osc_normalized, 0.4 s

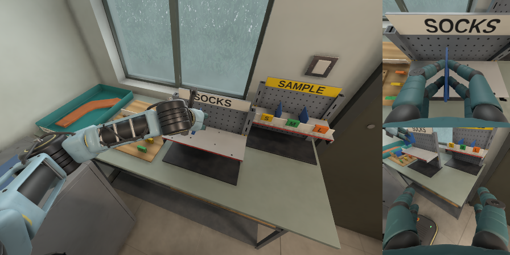R 182 -402 267, 79 39 -48, 42 -90 -5, 112, tips 19 -66 131, 19 66 131, -19 66 131, -19 -66 131. L 549 76 247, 76 -12 -64, -16 -99 -1, 0, tips 19 7 130, 19 -6 131, -19 -6 131, -19 8 130. Base. Head 11 44. Camera 132 15 612, 71 14 -69, 19 -98 0

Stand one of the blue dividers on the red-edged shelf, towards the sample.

[0.001, -0.005, -0.002, 0.000, 0.000, 0.000, -1.00, 0.000, 0.000, 0.000, 0.000, 0.000, 0.000, 0.000, 0.000, 0.000, 0.000, 0.000, 0.000, 0.037, -0.380, -0.188, 0.007, -0.009, 0.006, 1.00, 0.000, 0.000, 0.000, 0.000, 0.000, 0.000, 0.000, 0.000, 0.000, 0.000, 0.000, 0.000, 0.000, 0.000, 0.000, 0.000, 0.000]
